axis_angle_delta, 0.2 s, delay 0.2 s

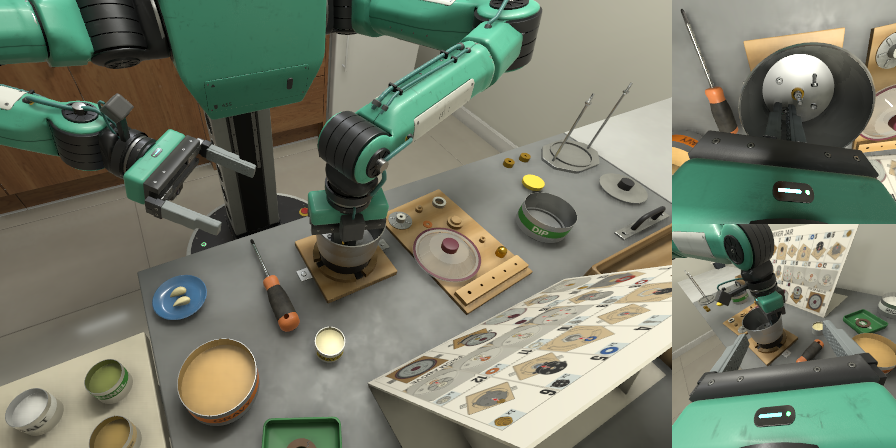R 507 -168 183, 63 73 -26, 76 -65 0, 110. L 581 -20 64, 0 -1 -100, 29 96 -1, 8. Base. Camera 906 -230 550, -58 35 -74, 46 89 6

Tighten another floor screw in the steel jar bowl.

right position: 0.0 0.0 0.0
left position: 0.0 0.0 -0.1; rotation: 0.03 -0.06 -1.00 6.8; gripper: 0.0
